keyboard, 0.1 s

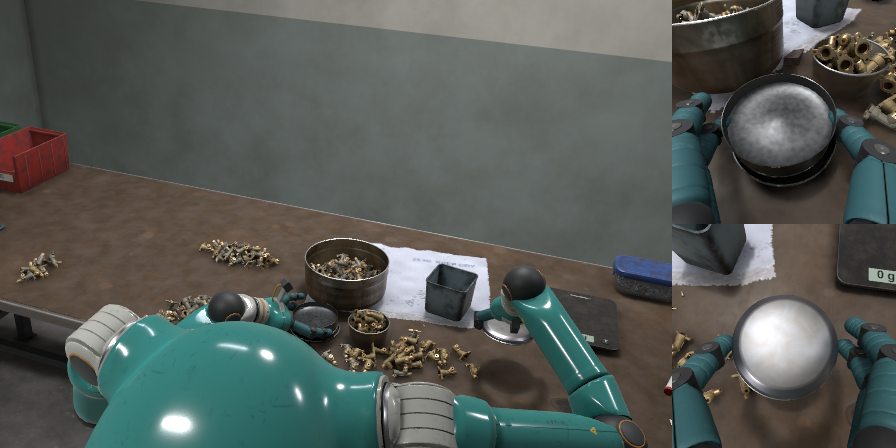R 397 798 1148, 14 79 59, 99 -6 -15, 101, tips 0 -57 145, 12 64 147, -12 59 149. L -6 862 1239, 74 43 52, 54 9 -84, 101, tips 0 51 149, 12 -75 147, -12 -58 149. Camera 896, 2 45 89, 100 -5 0

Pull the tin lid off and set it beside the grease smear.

R> d19 f7 s4 e3 x15 L> x15
